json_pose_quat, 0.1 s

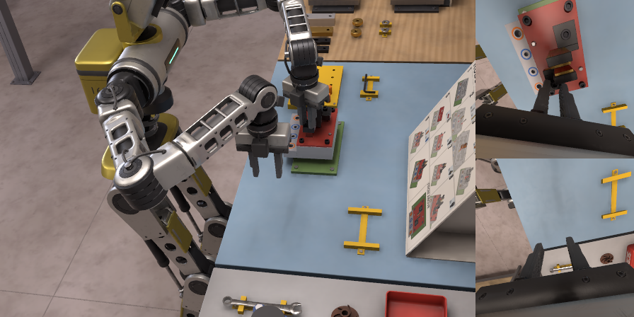R 395 -280 1079, 0 0 -100, 100 0 0, 40. L 441 -2 1002, 0 1 -100, 88 -48 0, 17. Base. Camera 670 -1291 2017, -24 72 -65, 97 22 -12
{"right": {"position": [0.395, -0.280, 1.079], "rotation": [0.000, -0.705, -0.709, -0.001], "gripper": 0.040}, "left": {"position": [0.441, -0.002, 1.002], "rotation": [0.003, -0.861, -0.509, -0.003], "gripper": 0.017}, "base": [0.000, 0.000, 0.000]}

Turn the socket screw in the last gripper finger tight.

{"left": {"position": [0.444, -0.003, 1.002], "rotation": [0.003, -0.699, -0.715, -0.002]}}
